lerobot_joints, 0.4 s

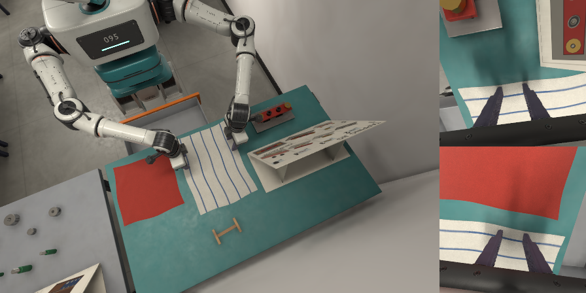R joints 84 -4 -99 50 -86 76 -34, 544 55 866, 0 9 -100, -100 4 0, 47. L joints 88 43 -102 73 -83 74 -62, 551 283 867, 0 -9 -100, 100 -3 0, 46. Torso joints 383. Base. Camera 858 108 1758, -33 12 -94, 41 91 -2
{"right_j1.pos": 84.5, "right_j2.pos": -4.5, "right_j3.pos": -98.6, "right_j4.pos": 49.7, "right_j5.pos": -85.9, "right_j6.pos": 76.1, "right_j7.pos": -34.1, "right_grip.pos": 37, "left_j1.pos": 87.9, "left_j2.pos": 42.6, "left_j3.pos": -102.3, "left_j4.pos": 73.5, "left_j5.pos": -83.1, "left_j6.pos": 74.1, "left_j7.pos": -62.4, "left_grip.pos": 36, "t1.pos": 382.8, "forward.pos": 0.0, "left.pos": 0.0, "turn_left.pos": 0.0}

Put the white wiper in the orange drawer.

{"right_j1.pos": 84.0, "right_j2.pos": -4.5, "right_j3.pos": -98.9, "right_j4.pos": 50.0, "right_j5.pos": -86.3, "right_j6.pos": 75.5, "right_j7.pos": -33.7, "right_grip.pos": 32, "left_j1.pos": 87.3, "left_j2.pos": 42.7, "left_j3.pos": -102.4, "left_j4.pos": 73.4, "left_j5.pos": -83.3, "left_j6.pos": 73.5, "left_j7.pos": -62.4, "left_grip.pos": 28, "t1.pos": 382.6, "forward.pos": -0.2, "left.pos": 0.0, "turn_left.pos": 0.0}
